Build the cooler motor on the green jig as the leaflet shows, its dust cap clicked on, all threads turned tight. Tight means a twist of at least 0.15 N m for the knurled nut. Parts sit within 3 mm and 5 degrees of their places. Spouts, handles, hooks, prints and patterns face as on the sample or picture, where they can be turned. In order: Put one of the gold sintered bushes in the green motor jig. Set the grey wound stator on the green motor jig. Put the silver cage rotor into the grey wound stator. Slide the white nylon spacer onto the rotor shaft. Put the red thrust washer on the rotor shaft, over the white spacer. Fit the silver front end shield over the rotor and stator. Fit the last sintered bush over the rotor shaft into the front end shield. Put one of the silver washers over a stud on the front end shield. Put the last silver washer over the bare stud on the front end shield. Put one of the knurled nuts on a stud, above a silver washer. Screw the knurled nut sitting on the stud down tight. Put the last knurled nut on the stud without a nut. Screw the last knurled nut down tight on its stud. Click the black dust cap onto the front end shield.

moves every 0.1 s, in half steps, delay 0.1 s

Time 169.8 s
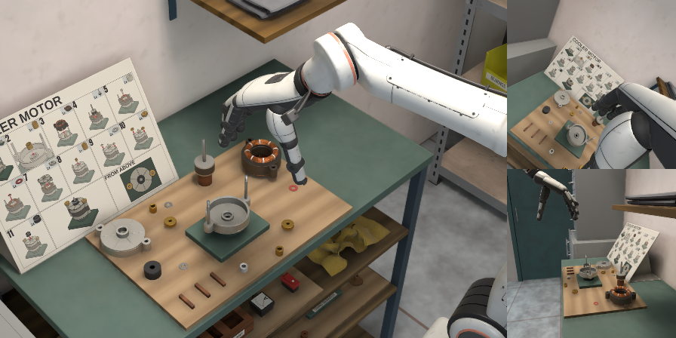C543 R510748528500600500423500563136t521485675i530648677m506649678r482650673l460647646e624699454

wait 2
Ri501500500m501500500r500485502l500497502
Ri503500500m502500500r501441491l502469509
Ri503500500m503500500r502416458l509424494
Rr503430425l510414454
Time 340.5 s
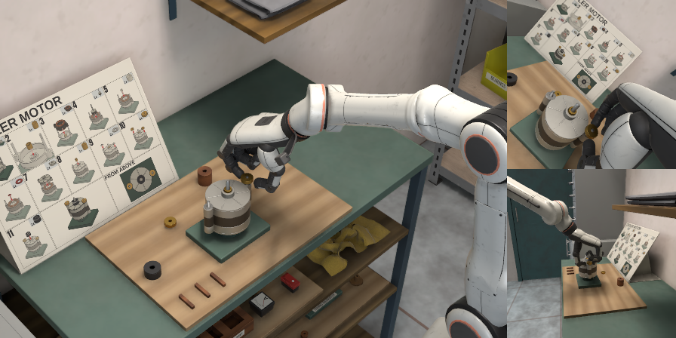C543 R506803572495600504418494557011t525544654i525591657m508561605r486557594l470556584e595698480

R488498493
R496498479
R499498482
hold
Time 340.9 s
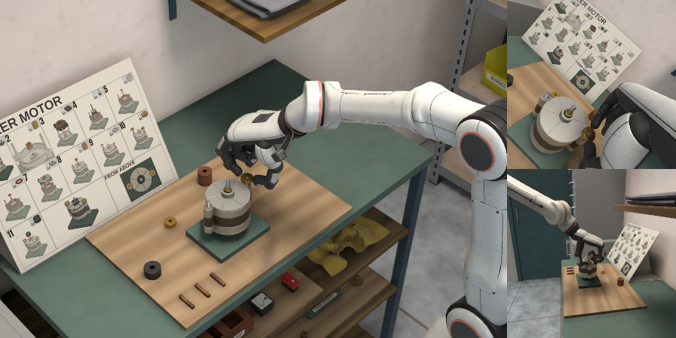C543 R504803572495600503418494557013t523542655i525591657m508561605r486557594l470556584e595698481

hold
hold
R498498499497500498500t500504500i500496500
R498496499495500493500t500505500i501495500
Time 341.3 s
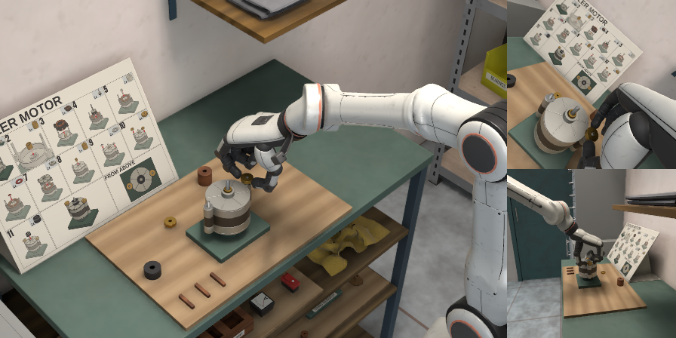C543 R504803571495600503418494557012t524542654i525591657m508561605r486557594l470556584e595698480

Rt500499500i501494500
R501498498498502499500t500499499i500494499
R501500498500516500500i500494499
R501500498500530500500t501504498i501496498
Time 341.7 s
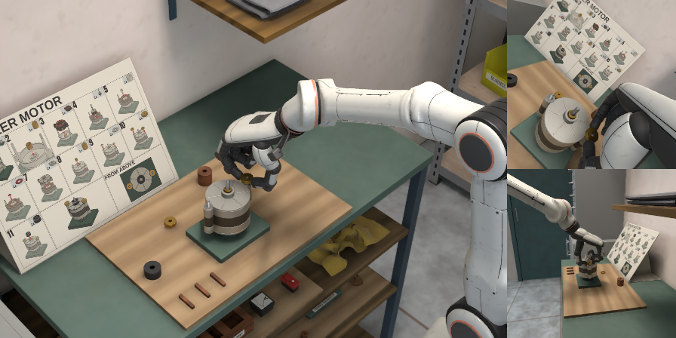C543 R504803571498600501418498557010t524542655i525586657m508561605r486557594l470556584e594699481

R502498497500534500500t502512496i502491495m500501497r500501496l500500497
R502498497501534498500t503518493i503485491m501500495r500500496l501500496
R501496498501534498500t503519493i503484491r500500496l501501496
R501496498503534500500t504519492i503483491m500500495r500500496l501501496
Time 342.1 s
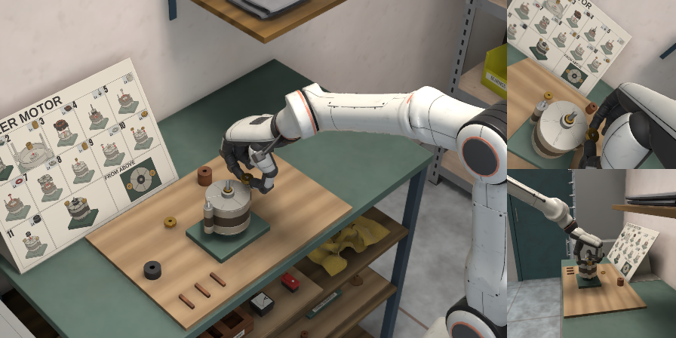C543 R504803571499600501434499575007t523544654i526584656m509562602r486557591l470556582e594698479

R501496498503534500500m500500496r500500496
R501496498501536498500m500500496r500501496l500501497
R501496498501538498500m500500496r500501496l500501497
R500496500501538498500
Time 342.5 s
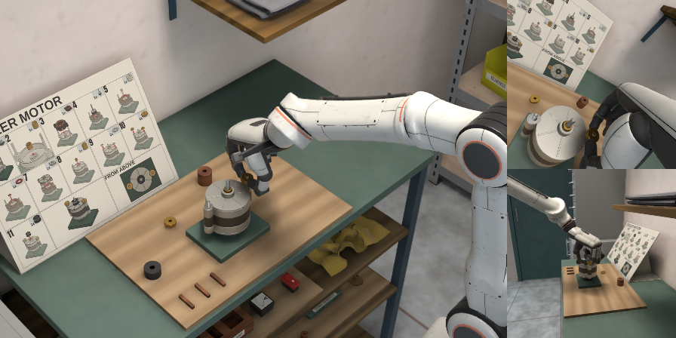C543 R504803571499600501452498588006t522545654i526584656m509562597r486557587l470557578e593698478

R500496500501536498500m500500496r500501496l500501497
R500496500501538498500
R500494500503538500500i502483492m500501497r499501497l500501497
R500494500503538500500
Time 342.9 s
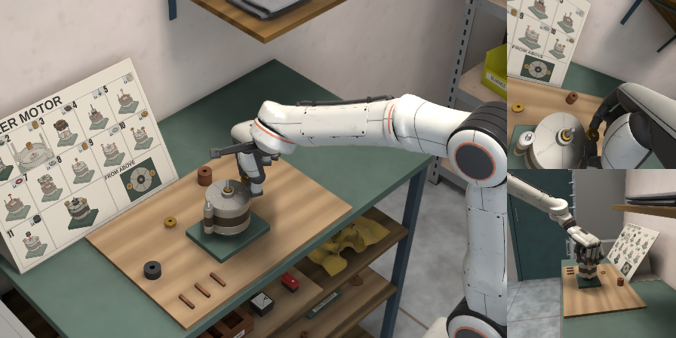C543 R504804571499600501482498598006t522545654i526584656m509562592r486558582l469558574e590699479

R500494500500526500500t507518492m500502498r499502498l500501499
hold
hold
R500496500501518498500
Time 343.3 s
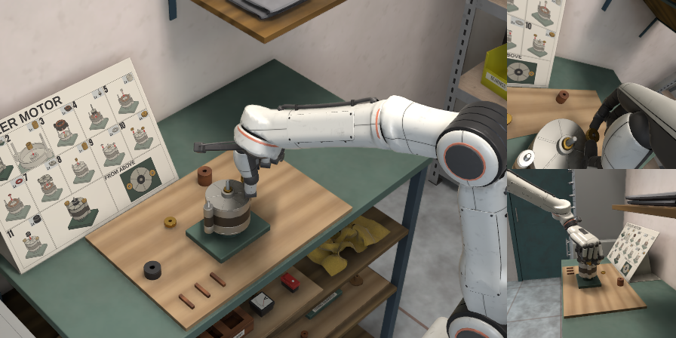C543 R504803571499600502500498600007t521545654i525584657m509564589r485560580l469560572e587700480

R500496500500532500500
R500496500500524500500
hold
hold
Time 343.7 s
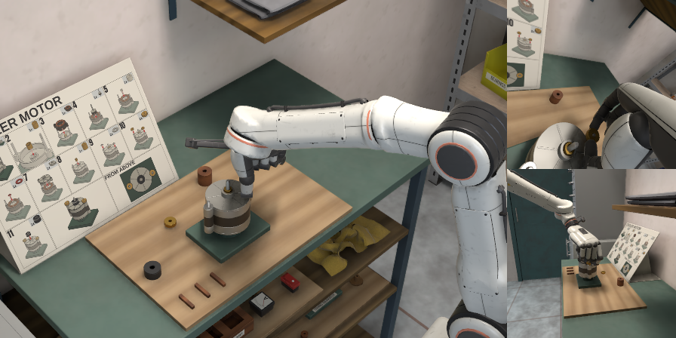C543 R504803570500600502514498599008t523545654i525583657m509564589r485560579l469560572e584701481

Rt504514494i502487493r500501500
Rt501505498i501496498
Rt500499500i500501500r500499500
Rt500499500i500501500r500499500
Rt501499500i500501500
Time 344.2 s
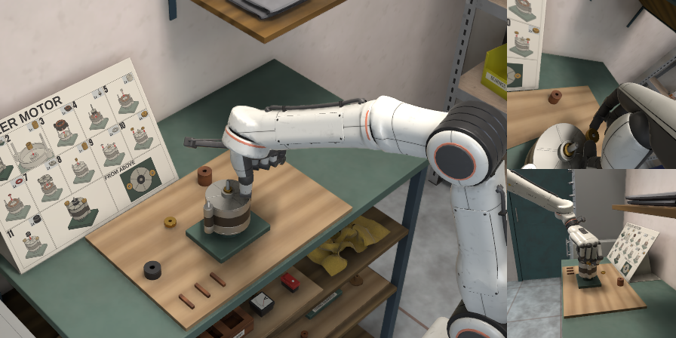C543 R504803571500600502515498599011t522542655i525585657m509564589r486560580l469560572e584701481

Rt501498500i500502500
Rt501497499i500504499
Rt500497499
Rm500500501l500500501
Rt500501500i499502500m500499507r500497504l500500504
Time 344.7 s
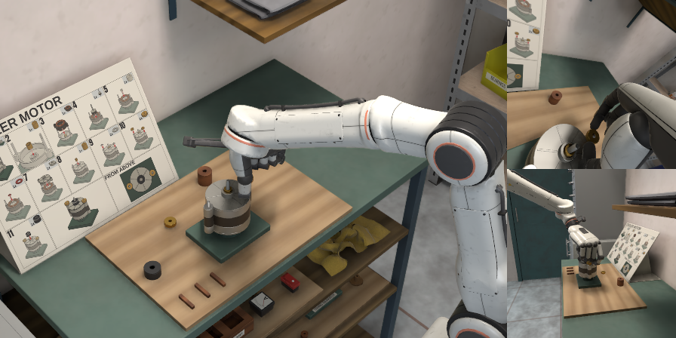C543 R504803571500600502515498599015t523540654i525589656m509564589r486560580l469560572e583701481

R501498498500498500500t501503501m500497510r500498509l501497507
R501498498500484500500m500498511r500499507l502496508
R503498500500470500500m500500508r500500504
R504498501500466500500t501501500m500501506r500500503l500500502
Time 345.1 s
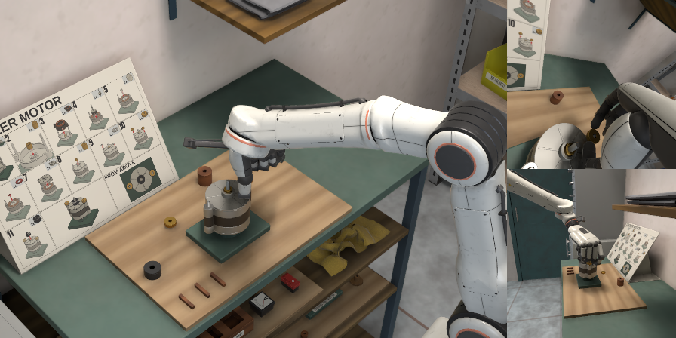C543 R504803570500600502510498599013t523541655i525591656m509561599r486557587l469557579e584700481

R504498501500464500500r500500503l500500503
R503498500499464502500r500500503
R503498500499464502500r500500503
R502498501499464502500
